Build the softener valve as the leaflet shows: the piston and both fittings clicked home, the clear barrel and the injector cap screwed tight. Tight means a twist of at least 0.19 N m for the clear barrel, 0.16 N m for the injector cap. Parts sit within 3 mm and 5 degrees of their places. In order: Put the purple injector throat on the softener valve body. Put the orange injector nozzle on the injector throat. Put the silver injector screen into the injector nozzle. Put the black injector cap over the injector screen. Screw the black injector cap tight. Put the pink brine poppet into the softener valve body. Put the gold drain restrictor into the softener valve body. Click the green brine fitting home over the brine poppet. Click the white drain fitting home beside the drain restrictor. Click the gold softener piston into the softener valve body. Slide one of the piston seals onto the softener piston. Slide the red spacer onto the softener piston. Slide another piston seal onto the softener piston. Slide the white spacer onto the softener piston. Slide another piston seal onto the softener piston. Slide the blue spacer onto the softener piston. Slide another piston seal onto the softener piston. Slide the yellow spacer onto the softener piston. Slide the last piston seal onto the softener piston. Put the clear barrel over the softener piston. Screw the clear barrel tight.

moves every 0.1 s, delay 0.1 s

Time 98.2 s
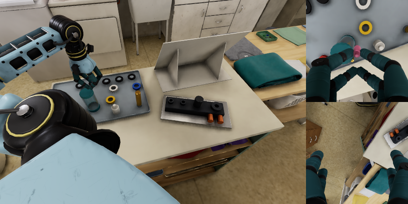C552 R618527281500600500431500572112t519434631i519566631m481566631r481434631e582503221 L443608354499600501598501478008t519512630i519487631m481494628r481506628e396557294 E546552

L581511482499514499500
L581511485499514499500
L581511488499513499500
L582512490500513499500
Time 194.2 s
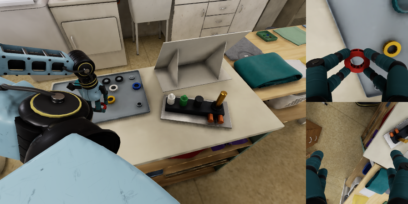C552 R618526281500600500431500572112t519434631i519566631m481566631r481434631e582503222 L449625342499600500508500600021t519518630i519481630m481481630r481519630e399534297 E546552

L579483502
L579483502
L579483501
L579482501500500500500
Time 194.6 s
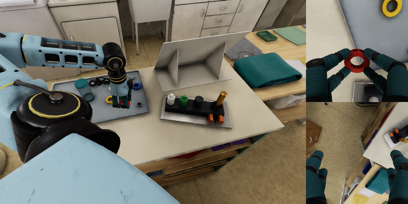C552 R618527281500600500431500572112t519434631i519566631m481566631r481434631e582503221 L476620343499600500508500600021t519518630i519481630m481481630r481519630e408543316 E546552

L579482501
L579482501
L579483501
L579483501
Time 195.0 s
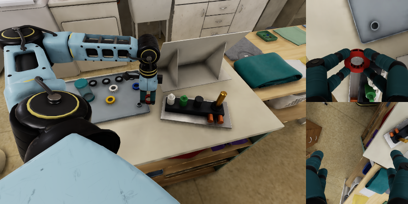C552 R618527281500600500431500572112t519434631i519566631m481566631r481434631e582503221 L501614344499600500508501600021t519518630i519481630m481481630r481519630e427554333 E546552

L579483501
L579482501
L579482501e579506515
L578482501e579502507
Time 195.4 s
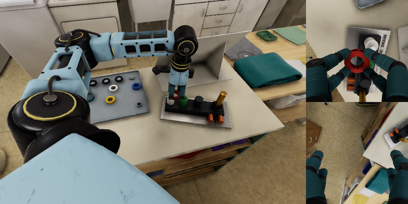C552 R618526281500600500431500572112t519434631i519566631m481566631r481434631e581503221 L528609345499600499508501600021t519518630i519481630m481481630r481519630e452561342 E546552

L578483502t499492498i501514495m501515494r501485495e579497500
L578483502
L576484501
L571484501
